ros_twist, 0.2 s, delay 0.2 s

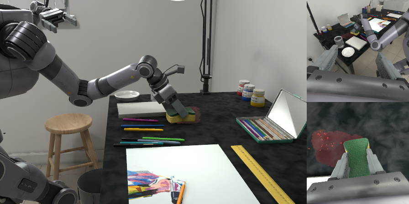R 438 -547 789, 47 -37 -80, -61 -79 1, 43. L 399 50 1062, -1 -94 -33, -97 9 -23, 94. Camera -412 -1098 1158, 74 59 -32, 62 -78 0

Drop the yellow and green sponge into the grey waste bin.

right_twist: {linear: {x: 0.011, y: 0.013, z: -0.002}, angular: {x: 0.00, y: 0.00, z: 0.00}}
right_gripper: {position: 0.041}
left_twist: {linear: {x: 0.000, y: 0.000, z: 0.000}, angular: {x: 0.00, y: 0.00, z: 0.00}}
left_gripper: {position: 0.094}
